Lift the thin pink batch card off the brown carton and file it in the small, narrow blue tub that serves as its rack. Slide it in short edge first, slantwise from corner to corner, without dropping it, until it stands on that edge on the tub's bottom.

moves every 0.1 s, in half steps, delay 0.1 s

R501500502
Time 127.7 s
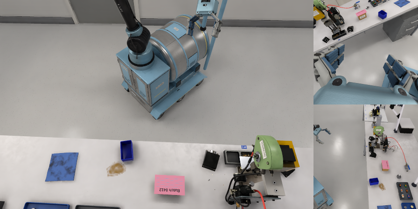C561 R550663434483566427421536550120

R498500492502502499500
R493500479503502497500
R485500452508506491500
R474502426512508486500
R465502404513512483500
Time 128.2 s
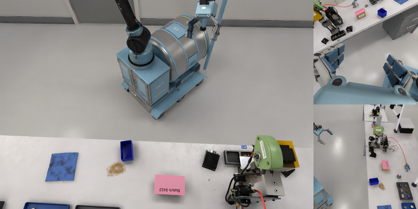C561 R547664425484571431425537555120

R460504395515512481500
R458504394515512481500
R458504394515512481500
R458506394515512481500
R457510392515512481500
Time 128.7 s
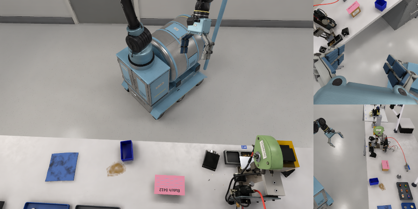C561 R536665399490582444438539568120

R456510395515512481500
R458512394515514481500
R458512394515514481500
R457514392515512481500
R456514395515512481500
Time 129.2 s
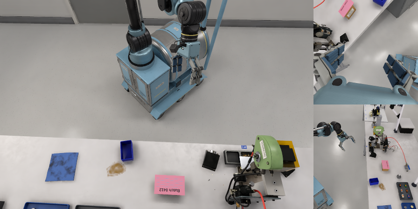C561 R525669372500590457453538580120

R456516395515512482500
R458518394517514482500
R458520394517514480500
R458520396515514481500
R458522396515512482500
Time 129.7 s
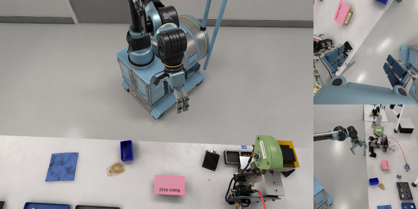C561 R514674345512595471469531590120

R460524395515512482500
R458526396515512481500
R459526398515512481500
R460528395517514482500
R463532396517514482500
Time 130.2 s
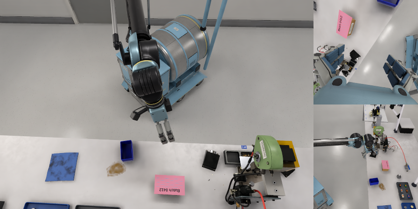C561 R504680318525595483483521596120

R463536398515512481500
R466540400515512481500
R468542399515512481500
R473550402517514480500
R478556404517514480500
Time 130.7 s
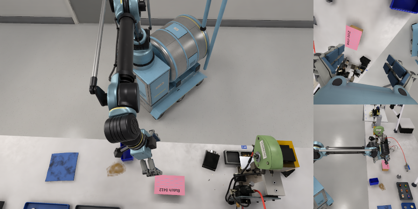C561 R495691292539592494497508600120

R490564417513512483500
R500568435509508489500
R511558461506504492500
R513542481
R511520494
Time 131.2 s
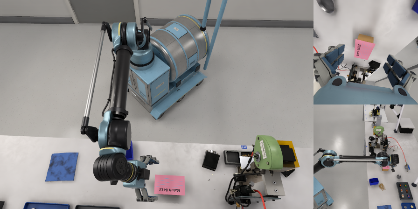C561 R495706278548588499503499600119

R506506500
hold
hold
hold
hold
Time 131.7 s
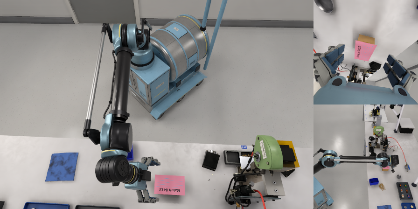C561 R496707278548588499503500600120

hold
R503496501
hold
hold
hold
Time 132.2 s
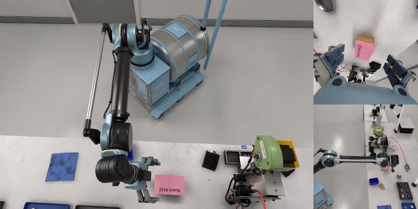C561 R496707278548588499503500600120

R506508500
R514520498500500500483
R522536495
R528544495498500501475
R528546497
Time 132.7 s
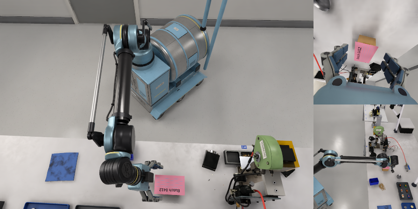C561 R499713277548588498503500600095

R525542500501500502497
R517530501
R513518500
hold
hold
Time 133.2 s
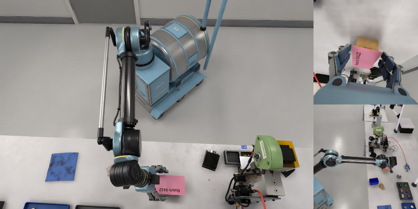C561 R503720276548588498504500600092

hold
R501498502500500500487
hold
hold
hold
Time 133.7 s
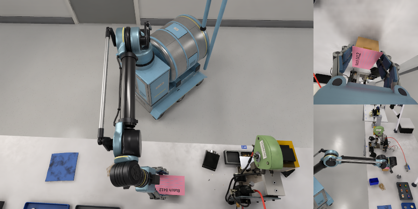C561 R503720277548588498504500600079

R503498501500500500496
hold
hold
hold
R501490502
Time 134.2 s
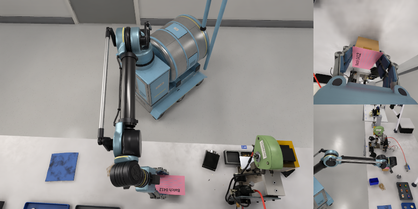C561 R503720277548588499504500600076

R501480502
R501464502
R501452502498500501500
R496442508496498508500
R490440514493494517500
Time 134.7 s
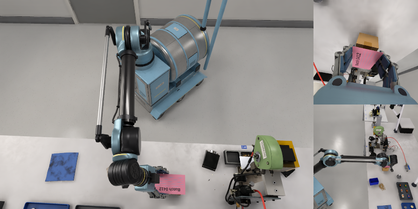C561 R502712277546589498503501600076

R483446520491490526500
R478454524490488533500
R473462528487488538500
R471464533487486538500
R469468533487486538500
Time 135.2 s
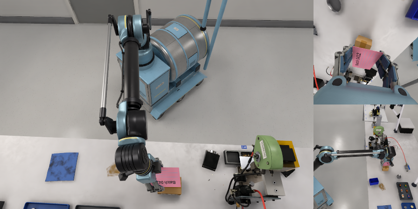C561 R496701283521597492492510599076

R469470533488486540500
R467470534488488540500
R465474534488488540500
R465476536487486538500
R465476536487486538500
